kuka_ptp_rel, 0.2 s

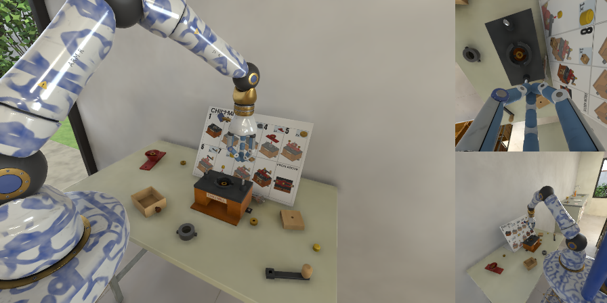R joints 6 37 -21 89 15 57 9, 543 -177 198, 1 0 -100, 77 -64 1, 0, tips 0 -8 147, 6 4 147, -6 4 147. Torso joints 586. Base. Camera 7 -428 530, 77 43 -47, 50 -86 3

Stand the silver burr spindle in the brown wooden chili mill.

PTP_REL {A1 0.38, A2 0.31, A3 0.06, A4 -0.11, A5 0.11, A6 -0.18, A7 -0.37}
SET_thumb({thumb_x 0.0, thumb_y -1.4, thumb_z -0.1})
SET_index({index_x 1.3, index_y -0.2, index_z -0.2})
SET_middle({middle_x -1.6, middle_y 0.9, middle_z -0.2})
